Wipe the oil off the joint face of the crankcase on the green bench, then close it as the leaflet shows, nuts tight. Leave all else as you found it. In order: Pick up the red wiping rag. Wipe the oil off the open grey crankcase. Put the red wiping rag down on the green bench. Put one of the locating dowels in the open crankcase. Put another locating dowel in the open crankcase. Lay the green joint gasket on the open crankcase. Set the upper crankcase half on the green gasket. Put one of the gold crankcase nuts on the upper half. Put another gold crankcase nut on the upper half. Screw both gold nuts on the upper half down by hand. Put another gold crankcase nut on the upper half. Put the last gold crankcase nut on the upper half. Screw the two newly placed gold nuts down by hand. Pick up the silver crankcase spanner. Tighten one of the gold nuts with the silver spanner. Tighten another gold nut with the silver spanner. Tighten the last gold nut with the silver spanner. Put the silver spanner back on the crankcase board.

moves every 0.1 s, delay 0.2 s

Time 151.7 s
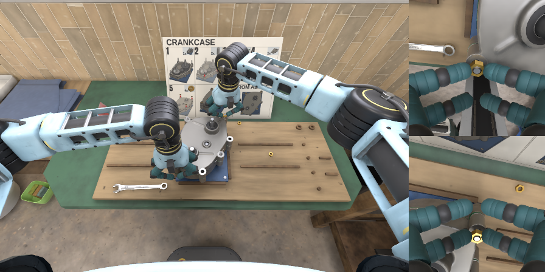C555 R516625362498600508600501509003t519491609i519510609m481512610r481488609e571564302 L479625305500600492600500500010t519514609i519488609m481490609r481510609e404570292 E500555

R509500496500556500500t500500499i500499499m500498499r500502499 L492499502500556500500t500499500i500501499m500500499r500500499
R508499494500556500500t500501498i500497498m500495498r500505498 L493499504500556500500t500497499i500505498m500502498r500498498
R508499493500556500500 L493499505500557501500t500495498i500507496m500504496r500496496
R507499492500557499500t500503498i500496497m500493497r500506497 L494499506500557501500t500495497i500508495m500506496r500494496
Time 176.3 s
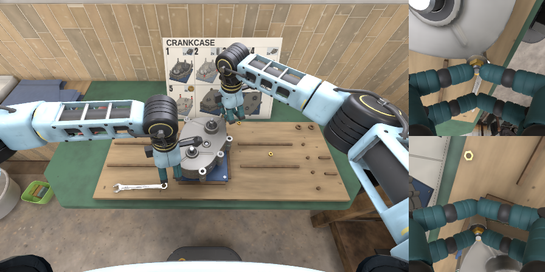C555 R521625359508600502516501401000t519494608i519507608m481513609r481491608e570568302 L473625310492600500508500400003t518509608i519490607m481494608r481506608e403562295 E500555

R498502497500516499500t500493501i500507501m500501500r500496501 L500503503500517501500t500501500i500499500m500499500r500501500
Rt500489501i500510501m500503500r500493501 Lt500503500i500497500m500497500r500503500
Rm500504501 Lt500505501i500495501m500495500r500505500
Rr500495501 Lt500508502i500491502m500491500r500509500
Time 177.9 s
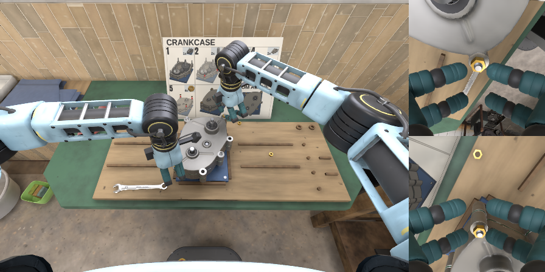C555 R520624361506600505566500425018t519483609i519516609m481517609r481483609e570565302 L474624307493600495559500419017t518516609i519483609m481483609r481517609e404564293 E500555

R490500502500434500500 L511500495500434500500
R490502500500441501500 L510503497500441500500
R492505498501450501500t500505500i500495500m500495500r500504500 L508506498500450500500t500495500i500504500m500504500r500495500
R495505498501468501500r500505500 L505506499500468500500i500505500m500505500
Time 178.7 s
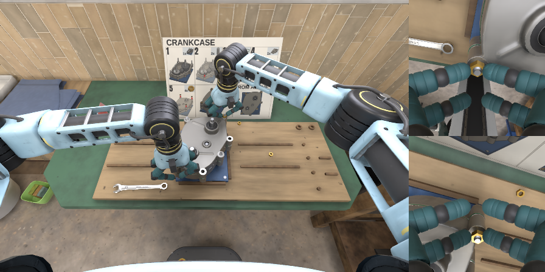C555 R515625362497600508595500531008t519488609i519512609m481513609r481487609e569564303 L480625305502600492597500522009t518512609i519487609m481488609r481512609e404568293 E500555

R505502500500527500500t500505500i500495500m500500499r500499500 L495502499500527500500i500498500m500505500r500495500
R508502500500544500500t500501499i500499499m500497497r500502499 L493501500500544500500m500505500r500496500
R509502499500557500500t500502498i500497498m500493496r500506498 L491501501500556500500t500499500i500503500m500501499r500499499
R510501496500564500500t500503496i500494495m500490494r500509496 L490501503499564500500t500497499i500507498m500503497r500497497
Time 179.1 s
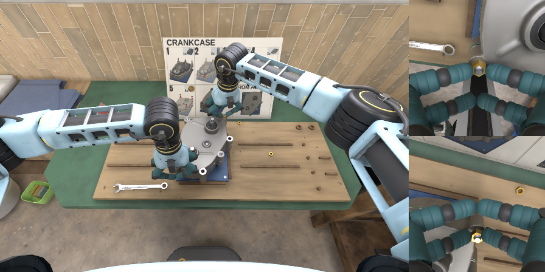C555 R516625363499600508599500513000t519493610i519507610m481513610r481486609e569565303 L479625305500600492600500504011t518515608i519487608m481493609r481507609e404568293 E500555

R509501494500567500500t500504497 L490501504499567501500t500496498i500509496m500505495r500495495
R507501491500568500500t500503498 L491500506500568500500
R505501489500568500500m500491495 L493501507500568500500t500497499
R503501488500568499500t500501499i500498498m500495498r500502500 L494501508500568500500
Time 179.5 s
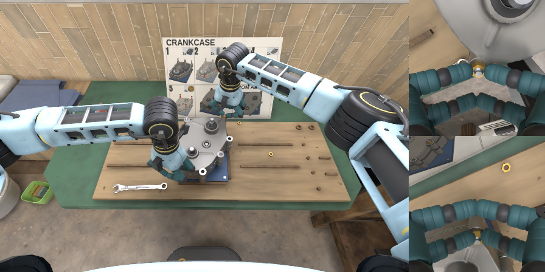C555 R520625362504600507582500443000t519493609i519506608m481511609r481491606e570565302 L475625307495600494577500436007t518513607i519490608m481493608r481507609e403565293 E500555

R501501487500567499500t500498500i500502500m500498499r500499501e496510498 L496501509500566501500t500499501i500503499m500502499r500497499
R499501488500561499500m500498499 L497501509500559500500r500498499
R497502490500551499500t500499500m500497499 L498502507500549500500t500499500i500502499m500502499
R496502494500533499500t500498500i500502500m500499499r500499501 L498502505500532500500t500499500i500501500m500501499r500499499
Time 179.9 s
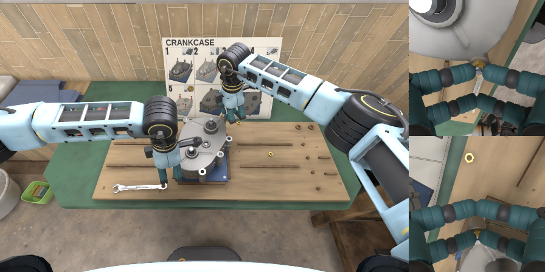C555 R522625359507600502517501402000t519493608i519506608m481510608r481491607e570568302 L473625310492600500508500400005t518513607i519491607m481494608r481506608e403562294 E500555

R496502497499517499500t500494501i500507501m500503500r500495502 L498502502500517501500t500501499i500499500m500499499r500501499
Rt500491501i500510501m500506500r500493502 Lt500503499i500497500m500497499r500503499
Rt500492501i500509501m500506501r500493502 L498502500t500505499i500496500m500496499r500504499
Rr500495502 Lt500504500i500495501m500494500r500506500
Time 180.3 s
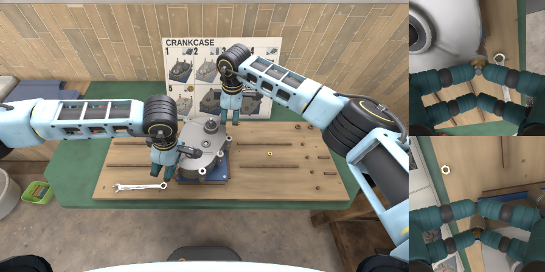C555 R522625357507600499480500402005t519489608i519510608m481512608r481489607e569569302 L473625312492600502472500404007t518513607i519490607m481493608r481507608e403561295 E500555

R498500499 Lt500501502m500493501r500508501
Rt500501500i500500501r500499500 Li500496502m500494501
R500500499500499499500t500501500 L500499499500498500500m500496501
R501497501500488499500i500499500 L500497497500488500500
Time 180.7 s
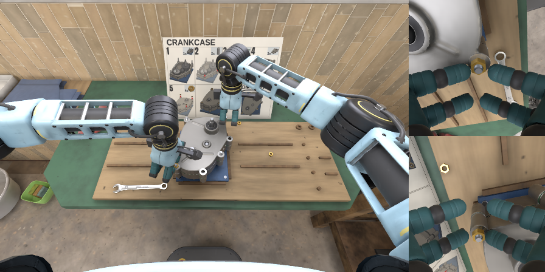C555 R521625356507600498480500402019t519483609i519517609m481517608r481483609e570569301 L473625312492600502471500404015t518517608i519486607m481487608r481513608e404561294 E500555

R501495504500474500500 L500495495500474500500
R500495507501457500500m500500501 L500495492500456500500
R499496508501444500500 L501496489500444500500e500503499
R497497508501436500500 L503498488500436500500e500504499
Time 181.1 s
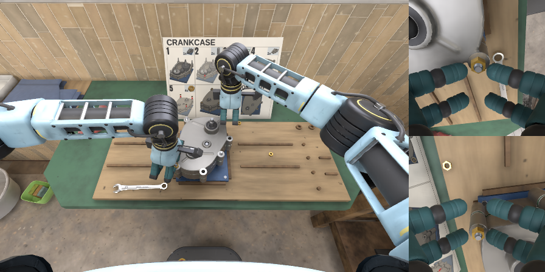C555 R521625357508600499498500400017t519484609i519517609m481517609r481483609e570568302 L473624311492600501489500401016t518516608i519484609m481484609r481516609e404561294 E500555

R496498508500433500500 L505499489500433500500
R494499507500433500500 L507500490500432500500
R492499506501432500500 L508500492500432500500
R490500504501432500500 L510500493500433500500
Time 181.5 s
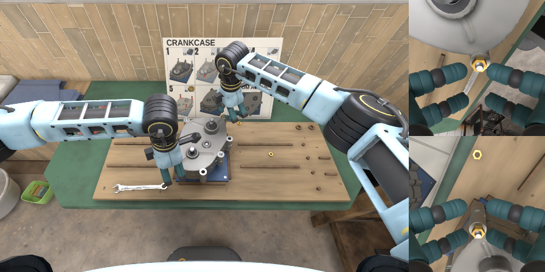C555 R520624361506600505566500425017t519484609i519517609m481517609r481483609e570565302 L474624307493600495559500419016t518516608i519483609m481484609r481516609e404563294 E500555

R490500502501433500500 L510500494500434501500
R490502500500441501500 L510502496500441501500
R492505498500451501500 L508506498500450500500
R495505498500468501500 L506506500500468500500
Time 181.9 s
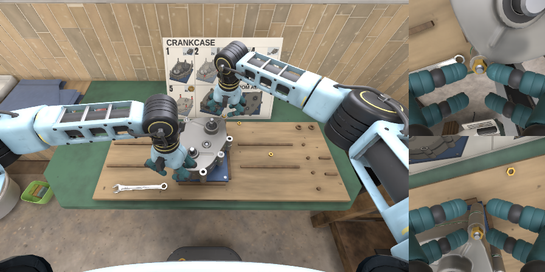C555 R517624362501600508600500495017t519484609i519516609m481517609r481483609e570564302 L478624305499600491599500486016t518516608i519483609m481484609r481516609e404567293 E500555

R498503498 L503504500500484500500
Rr500500501 Lt500501501
L500501499500499500500
hold
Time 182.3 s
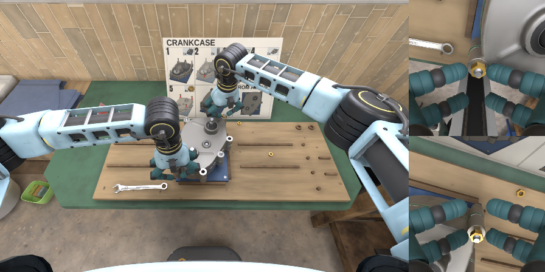C555 R515625362497600508595501531017t519484609i519516609m481517609r481483608e569565303 L480625306502600491598500522016t518516608i519483609m481484609r481516609e405569293 E500555

Rt500505500i500495500m500495500r500504501 Lt500496501i500504500m500504500r500496500
R501501499501500499500 L500501498i500505500r500495500
R500500499t500505500i500495500m500495500r500504501 L500500497m500505500
Rt500505500i500495500m500495500r500504501 L500500496t500496500i500505500m500505500r500495500
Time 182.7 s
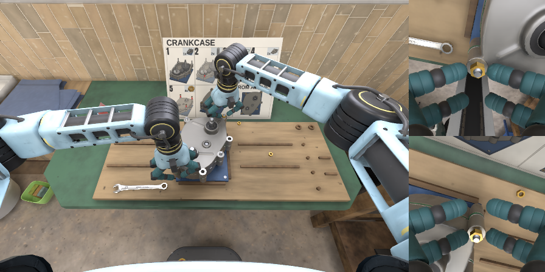C555 R515625362497600508595501531013t519486609i519515609m481515609r481485608e569565303 L480625306502600492597500523014t518515608i519485609m481485609r481515609e404569293 E500555

R501499499501502499500t500505500i500495500m500495500r500499501 L500500497500502500500t500500501i500500501m500505500r500495500
R503500499500513500500t500505500i500495500m500499500 L498500498500513500500i500499500m500505500r500495500
R505501499500527500500t500505500i500495500m500500499 L496501498500526500500m500505500r500495500
R506501499500544500500t500501499i500499499m500498498r500503499 L492502499500543500500i500501499m500502500r500497500
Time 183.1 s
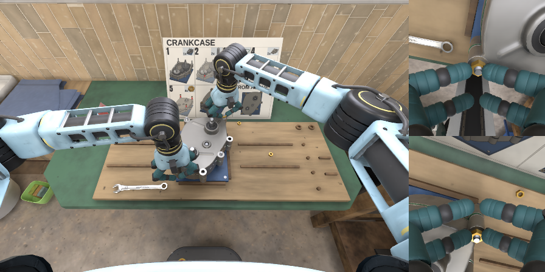C555 R515625362498600508596499530001t519492609i519509609m481512610r481486609e569564303 L480625305502600492598500521009t518513609i519487610m481491609r481509609e404568293 E500555

R509501498501556500500t500502498i500497497m500494497r500506498 L490501500500556500500t500498499i500504498m500501499r500498499
R510500496501564500500t500503496i500494495m500491495r500509496 L489501502500564500500t500496498i500507496m500504496r500496496
R510500495501567500500t500504497i500493495m500490495r500509495 L490501504500567500500t500495497i500508495m500506495r500495495
R509501493501567500500r500507496 L491501506500568500500
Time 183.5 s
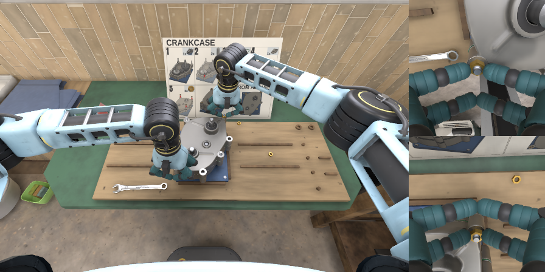C555 R517625362502600508598500479000t519494609i519507609m481511609r481486609e570565302 L477625305497600492596500471009t518513608i519488609m481493609r481507609e404566293 E500555

R507501492500567500500t500501499i500498498m500495497r500504498 L493500508500568500500t500497499i500505498m500504498
R505502490500567500500t500499500i500502500m500498499r500501500e497509498 L495500509500568500500
R503502489500567500500t500498500e496510498 L497501510500566501500t500499501i500503499m500502499r500498499
R502502490500560499500i500501500 L499501509500559501500
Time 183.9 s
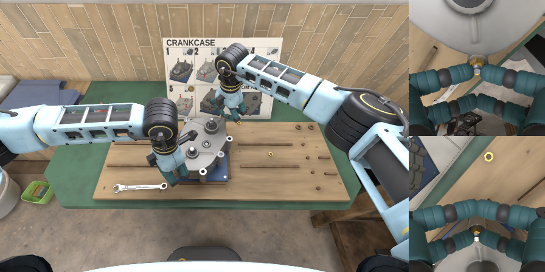C555 R521625360507600505553501415000t519494608i519506607m481510608r481490607e570567302 L474625308493600497546500411004t518510607i519490607m481494608r481506608e403563294 E500555

R500502491500550499500 L501502507500549501500i500503499m500502499r500498499
R500502494500532499500t500498500i500502500m500499500r500499501 L501502504500532500500i500501500m500501500r500499500
Rt500493501i500507501m500503501r500496502 L501502502500517500500t500501500i500499500m500499500r500501500
R500502499t500490501i500510501m500506501r500494502 Lt500503499i500497500m500497499r500503499
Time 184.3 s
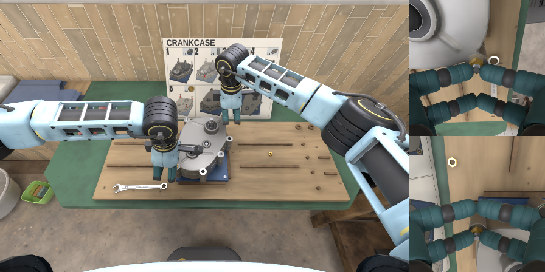C555 R521625357508600500488501401000t519492608i519507608m481510608r481490607e570569302 L473625311492600502480500402004t518510607i519489608m481494608r481506608e404561295 E500555

R500502500499501500500m500507502r500494502 Lt500506500i500495500m500495499r500505499
Rr500495501 Lt500508501i500494501m500491500r500508500
R500500499500500500500r500498500 Lt500505502i500496502m500492501r500507501
Rt500501500 Lr500506501
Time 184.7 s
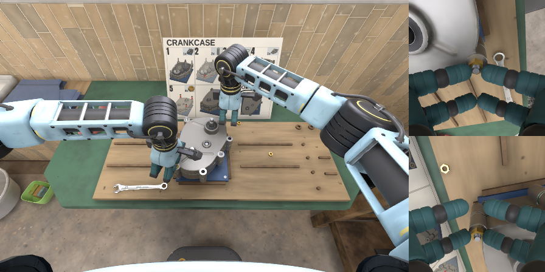C555 R521625356508600499480500402017t519483609i519516609m481515608r481484609e570569301 L474625311493600502471500404011t518514607i519486607m481491608r481510608e404561294 E500555

R500500499500499499500t500501500 L500499498500498501500
R501498501500488500500i500499500m500500501 L500497497500488501500i500500501
R501495504500474500500 L500495495500474500500e501498501
R500495506500456500500 L500495492500457500500
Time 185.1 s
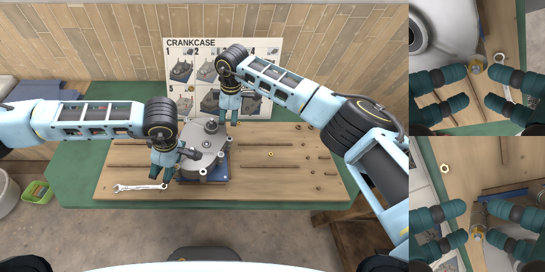C555 R521625356509600499480500402018t519483609i519517609m481517609r481483609e569569302 L474625311492600503472500404018t518517609i519483608m481484609r481516609e404561294 E500555

R498495508500444499500 L501496489500444500500
R496497508500436499500 L503498488500436500500
R495499508500433500500 L505499488500433500500
R494499507500432500500 L507500490500432500500
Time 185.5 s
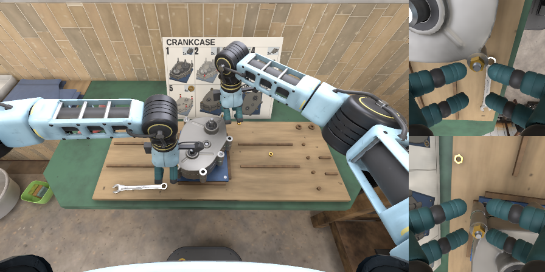C555 R521624359509600503531500405017t519483609i519516609m481517609r481483609e569566302 L474623308492600498523500403018t518517609i519483609m481484609r481517609e404561294 E500555

R493499506500432500500 L508500492500432500500
R491500504500433500500 L510500494500432500500
R490500502500434500500 L510500495500433500500
R490502500500441500500 L510502497500441500500
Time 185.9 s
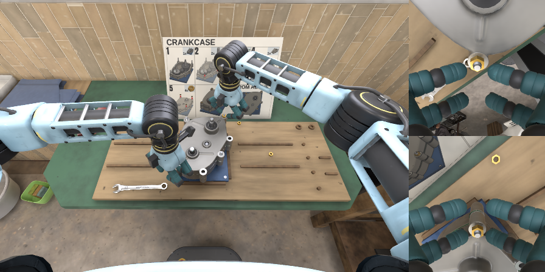C555 R519624362504600508590499457017t519483609i519516609m481517609r481483609e570564302 L476624305496600493586500449018t518517609i519483609m481484609r481517609e404565293 E500555

R492505498500450500500t500505500i500496500m500495500r500505500 L508506498500451500500t501496500i500505500m500504500r500495500
R495505498500468501500i500495500 L506506499500468500500m500505500
R498503498500484501500t500505500m500495500 Lt500496500i500505500r500495500
Rt500505500i500495500m500495500r500505500 Lt500496501i500505500m500505500r500495500
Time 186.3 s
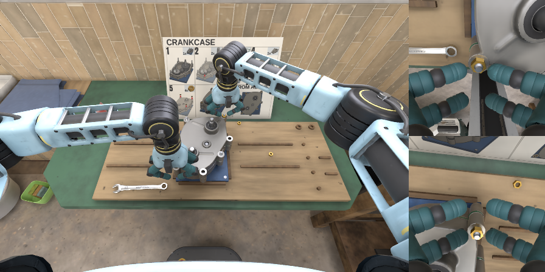C555 R515625362499600508597499523013t519485609i519515609m481515609r481485609e569564303 L479625305501600491599500514015t518516609i519485609m481485609r481515609e404568292 E500555

R501501499500501500500t500505500i500495500m500495500r500500501 L499501499500501500500t500496501i500505500m500505500r500495500
R503501500500513500500t500505500m500495500 L497501499500513500500t500496501i500500499r500495500
R505502500501527500500t500505500i500495500m500500499 L495501499500527500500t500495500i500499499m500505500r500495500
R507502500501544500500t500502500i500497500m500499499 L492502500500544500500t500495500m500505500r500495500
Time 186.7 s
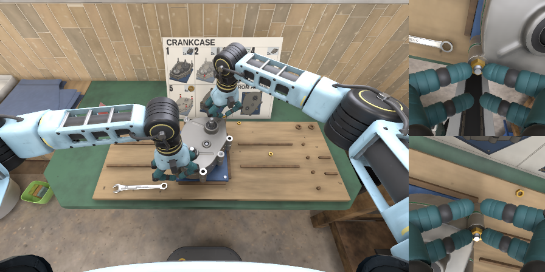C555 R515625362498600508595500530002t519492609i519509609m481512610r481487609e569564303 L480625305502600492598500522007t519512609i519488610m481491609r481509609e404568293 E500555

R509502499501556500500t500501498i500497498m500495497r500504498 L489503501500556500500t500499500i500504499m500502499r500498499e499490502
R510502497500564500500t500503497i500495496m500492496r500507497 L488503503499564500500t500497501i500504500m500504499r500496499
R510502496500567500500t500505496i500493495m500491495r500509496 L488503505499567501500t500501501i500505500m500503499
R509501494501568500500t500504497i500495496r500507497 L490503507499568501500i500500501m500501499r500499499
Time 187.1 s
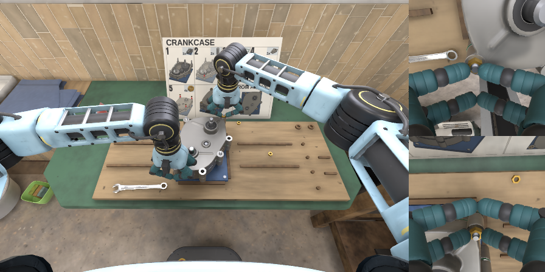C555 R517625363502600509598500479000t519493609i519508609m481511609r481486608e569565303 L477625305498600493596500471005t519509608i519487609m481493610r481507610e403565294 E500555

R508501492501568500500t500501499i500499499m500497499r500502499 L491502508500568501500t500499498i500502498m500503497r500497497
R506501490501568500500t500499500i500500499m500498500r500501500 L494502509500568500500t500497498i500503497m500504496r500496496
R504502490500567500500e496510498 L496502510500567500500
R502502491499560500500i500500499 L498502510499560501500t500498500
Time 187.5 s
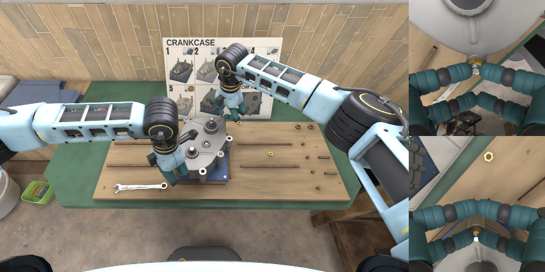C555 R521625360507600505545501411000t519494608i519507608m481509608r481489608e570566303 L474625308493600498537501407004t519509608i519488608m481494609r481506609e404562294 E500555

R500502492499550499500 L500502508500550501500t500499500i500503499m500503498r500497498
R500502495500533499500t500498500i500501500m500499499r500500501 L501502505500533501500i500501500m500501499r500499499
Rt500494501i500505501m500503500r500497501 Lt500501500i500499500m500499500r500501500
Rt500491500i500509501m500506500r500495501 Lt500503500i500497500m500497500r500503500
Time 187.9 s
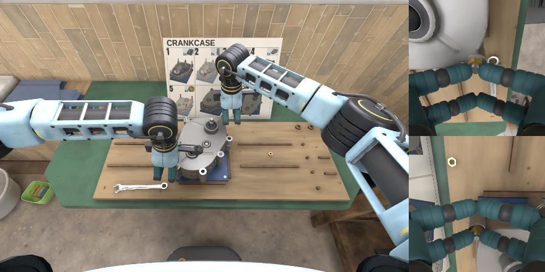C555 R521625357508600500489501401000t519493608i519507608m481510609r481489608e570569302 L473625311492600502481500402004t519509608i519488608m481494609r481506609e404560295 E500555

Rt500492500m500506501r500494501 Lt500506500i500495500m500495500r500505500
Rt500495500m500505501r500495501 L500501500t500508501i500492501m500491500r500509500
Rr500498500 Li500496501r500508500
Lt500503501i500499502m500494500
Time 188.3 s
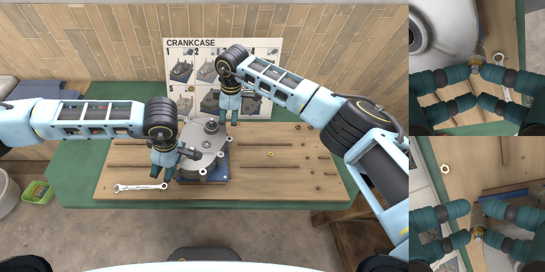C555 R522626357508600499480501402014t519485609i519515609m481515608r481484609e570569301 L474626311492600502472500404011t519513607i519485607m481490609r481510609e404560294 E500555

R500500499500499500500m500501502
R500498501500488500500 Lt500500501
R500495503500474500500 Li500501501
R500495506500457499500m500500501
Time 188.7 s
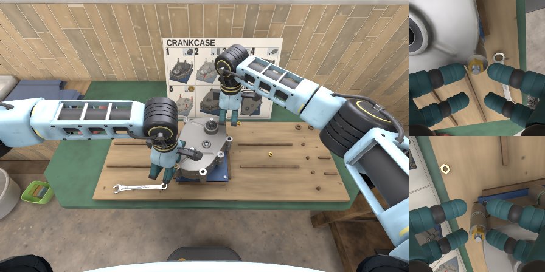C555 R521625357508600499481501402017t519483609i519516609m481517608r481483609e570569301 L474625311492600503472500404018t519517609i519483608m481484609r481516609e404560295 E500555

R499496508500444499500
R497497509500436500500
R495498508500433500500
R493499507500432500500
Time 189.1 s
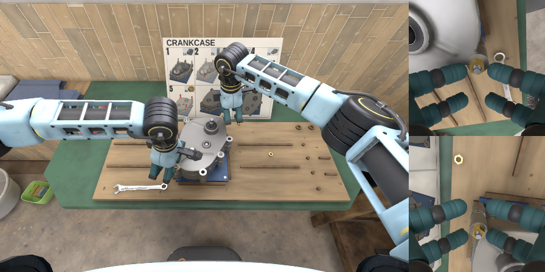C555 R521624359509600503531500405017t519483609i519517609m481517609r481483609e570567302 L474625311492600503472500404017t519517609i519484608m481483609r481517609e404560294 E500555

R492499506500432500500
R491499504500432500500
R490500502500434500500
R491503500500441500500
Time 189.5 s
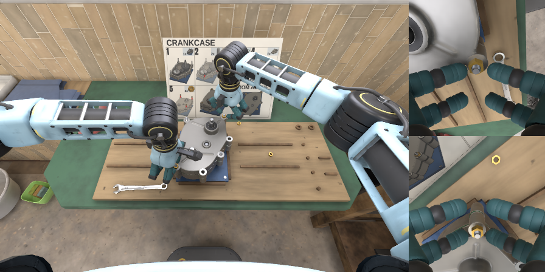C555 R518624362503600508594500466017t519483609i519517609m481517609r481483609e570565302 L474625311492600503472500404017t519517609i519484608m481483609r481517609e404560294 E500555

R492505498500451500500
R495505498500468500500
hold
Rr500500501
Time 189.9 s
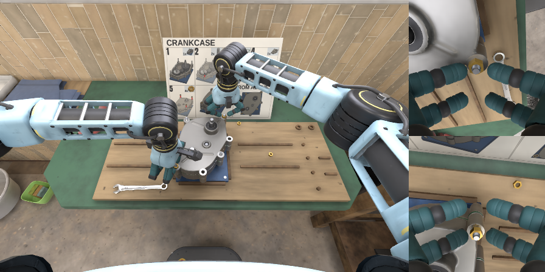C555 R515625362499600508597499522017t519483609i519517609m481517609r481483608e569564303 L474625311492600503472500404017t519517609i519484608m481483609r481517609e404560294 E500555

R501501499501499500500
hold
hold
hold
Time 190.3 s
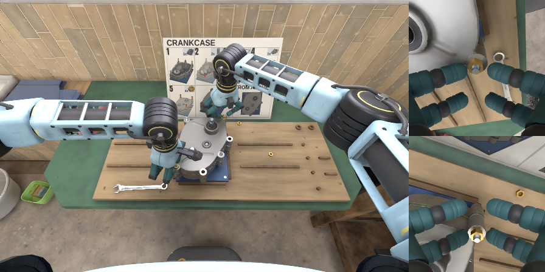C555 R515626362498600508595499531017t519483609i519517609m481517609r481484608e569565303 L474626311492600503472500404017t519517609i519484608m481483609r481517609e404560294 E500555

hold
R501500499500500501500t500505500i500495500m500495499r500503501 L501497497500487500500
Rm500495500r500504501 L501494495500472500500
Rt500505500i500495500m500495500 L502494493500455500500
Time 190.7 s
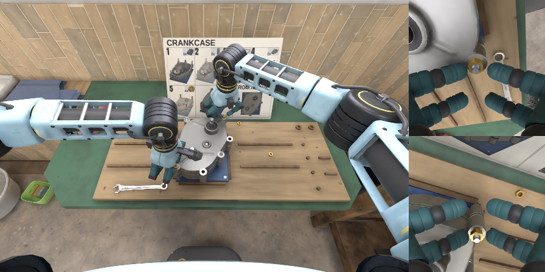C555 R515626362498600509595499531017t519483609i519517609m481517609r481484608e569565303 L474625311492600503472500404017t519517609i519484608m481483609r481517609e404560294 E500555

R502500499500503500500t500505500i500495500m500495500r500504501 L502496490500443501500
R503500499500514500500t500505500i500495500m500495500r500502501 L504498489500436501500
R506500499500528500500t500505500i500495500m500499500r500499500 L505499489500433500500
R508501499500545500500t500505500i500495500 L507500491500433500500
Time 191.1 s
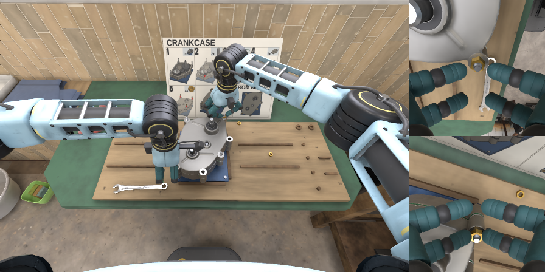C555 R515625362497600508596500529004t519490609i519511609m481512609r481487609e570565303 L474624309492600498525500403017t519517609i519483609m481483609r481517609e404562294 E500555

R509501498500557500500t500500499i500500499m500498499r500501500 L508500492500433500500e500506499
R510501496500564500500t500501499i500497498m500494497r500505499 L510500494500433500500
R510501494500567500500t500503497i500495495m500491495r500508497 L511500495500434500500
R509501493500568500500t500504497i500493495m500491494r500508496 L510503497500441500500
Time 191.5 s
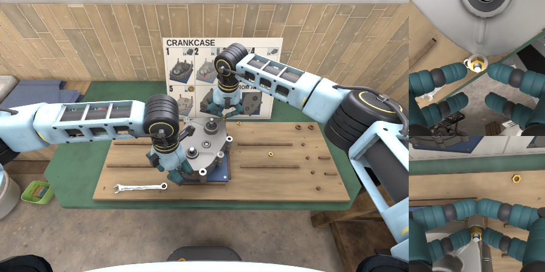C555 R518625362502600508597500477000t519493609i519508609m481512610r481487608e570565302 L476624306496600493587500450017t519517609i519483609m481483609r481517609e404564294 E500555

R507501491500568500500i500495497m500494497 L508506499500452500500t500495500i500505500m500505500r500495500
R506500490500567499500t500500499i500499499m500495497r500504498 L505506499500470500500
R504501489500566499500t500498500i500502501m500498499r500501500 Lt500495500i500505500m500505500r500495500
R502502490500559499500i500501500m500496499r500502500e496509498 Lt500495500m500505500r500495500
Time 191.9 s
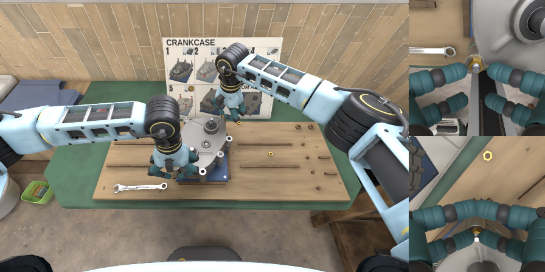C555 R521625360506600504551501414000t519495607i519504607m481509608r481490607e570566302 L480625305501600491599500515014t519515609i519485609m481485609r481515609e405567293 E500555

R500503492500548499500t500501499i500498498m500495498r500503499 L499501500500502500500t499500500i500499500m500505500r500495500
R499502495500530500500t500499500i500501500m500498500r500501500 L497501500500514500500t500501500m500505500r500495500
R500501498500513500500t500494501i500507501m500504501r500496501 L495502500500528500500m500505500r500495500
R500499501499491500500t500490501i500511502m500507501r500493502 L492501500500545500500t500499500i500501500m500501500r500499500
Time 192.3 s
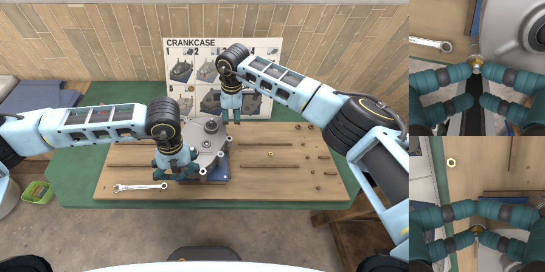C555 R521625357508600499484501401000t519493608i519506607m481509608r481491607e570569302 L480625305501600492598500518009t518512609i519487609m481491609r481508609e405567294 E500555

R500497504499473499500t500491501m500507501r500493502 L490501501499557500500t500497499i500504498m500502498r500498497
R499496507500455499500 L489501503499565500500t500496498i500507497m500505496r500495495
R498496509501443500500t500498500m500503501 L490501505499567500500t500495498i500508496m500506495r500494495
R497497509501435500500 L491501506500568500500
